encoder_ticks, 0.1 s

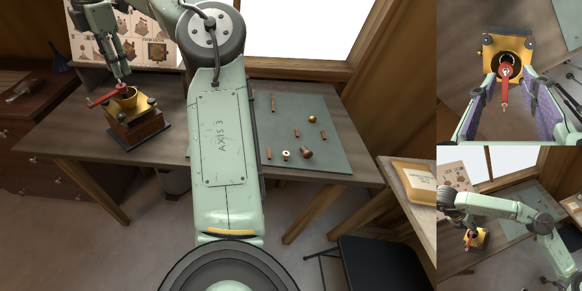R joints -4 122 -90 57 -63 106 95, 704 355 238, 0 1 -100, -51 -86 -1, 40. Torso joints 619. Base. Camera 234 10 487, 66 9 -75, 13 -99 0
2001,3431,1021,2693,1336,3252,3135,40,619,0,0,2048

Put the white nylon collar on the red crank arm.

2094,3437,1066,2789,1347,3248,3124,38,619,0,0,2048
